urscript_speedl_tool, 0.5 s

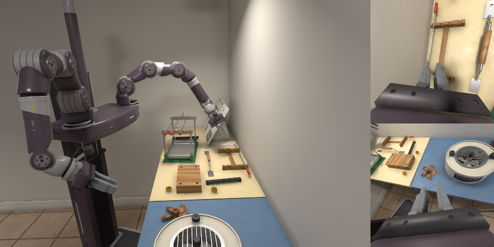R -271 412 644, 72 64 27, 36 0 -93, 26. L 220 481 1270, 47 81 -35, -86 51 5, 15. Base. Camera 631, -2 30 95, 100 5 0

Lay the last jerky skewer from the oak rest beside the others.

speedl(in_tool([0.000, 0.000, 0.000, 0.00, 0.00, 0.00]), a=5) # right
rq_move(184) # right
speedl(in_tool([0.003, -0.008, 0.187, 0.09, 0.00, -0.05]), a=5) # left
rq_move(215) # left
set_base([0.000, 0.000, 0.000])
